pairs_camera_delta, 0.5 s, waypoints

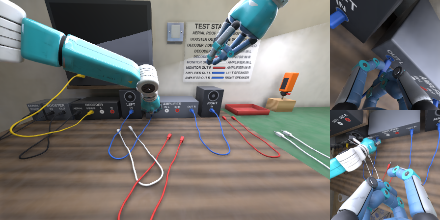R 129 -131 290, -45 54 71, 52 81 -29, 0, tips 0 17 96, 15 0 123, 0 -16 69, -15 0 123. L -62 7 532, -3 48 88, -4 -88 47, 0, tips 0 -17 96, 10 0 121, 0 16 69, -10 0 121. Base. Head 0 20. Camera 1060, 0 -94 -34

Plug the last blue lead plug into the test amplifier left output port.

R: position x=+0 y=+0 z=+1 thumb thumb_x=+0 thumb_y=+7 thumb_z=-11 index index_x=+0 index_y=+0 index_z=+0 middle middle_x=+0 middle_y=-1 middle_z=+8 ring ring_x=+0 ring_y=+0 ring_z=+0 | L: position x=-1 y=+1 z=+1 rotation rx=+0.2 ry=-0.1 rz=+0.0 thumb thumb_x=+0 thumb_y=-6 thumb_z=-11 index index_x=-4 index_y=+0 index_z=-6 middle middle_x=+0 middle_y=+0 middle_z=+10 ring ring_x=+4 ring_y=+0 ring_z=-6 | base forward=+0 left=+0 turn_left=+0.0
